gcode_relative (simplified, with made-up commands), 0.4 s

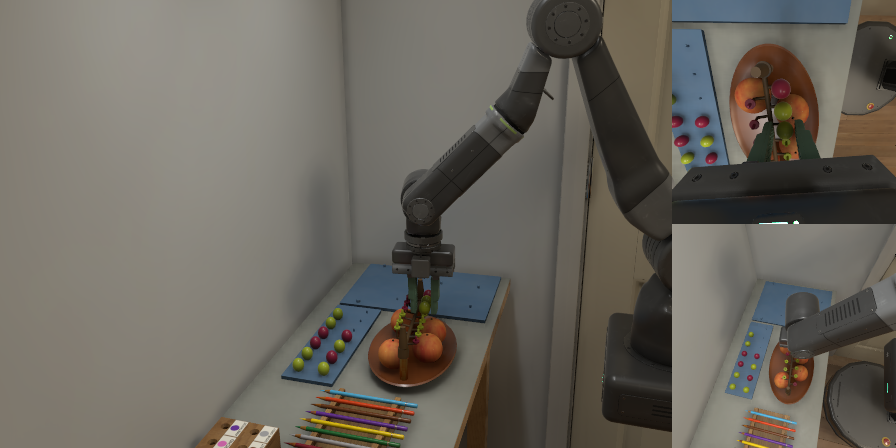R 498 32 94, 0 0 -100, -99 -11 0, 27. Camera 183 1209 703, 36 -87 -34, -93 -37 -5

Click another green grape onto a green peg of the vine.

G91 G1 X2.6 Y1.0 Z35.8 A0.0 B0.0 C0.0 S27.3
